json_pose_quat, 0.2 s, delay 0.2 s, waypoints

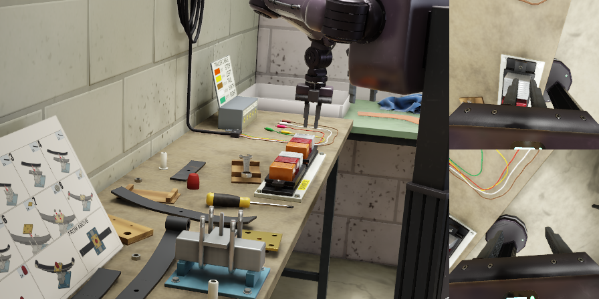R 392 -358 167, 0 0 -100, -23 -97 0, 79. L 403 -106 112, 4 0 -100, -82 -57 -3, 20. Base. Camera -995 1698 609, 68 -69 -25, -71 -71 5
{"right": {"position": [0.392, -0.358, 0.167], "rotation": [0.000, 0.994, -0.113, -0.002], "gripper": 0.079}, "left": {"position": [0.403, -0.106, 0.112], "rotation": [0.009, -0.886, 0.464, -0.018], "gripper": 0.020}, "base": [0.000, 0.000, 0.000]}

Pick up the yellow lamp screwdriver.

{"right": {"position": [0.393, -0.358, 0.167], "rotation": [0.001, 0.994, -0.113, -0.002]}, "left": {"position": [0.391, -0.076, 0.123], "rotation": [0.005, -0.915, 0.403, -0.009]}}
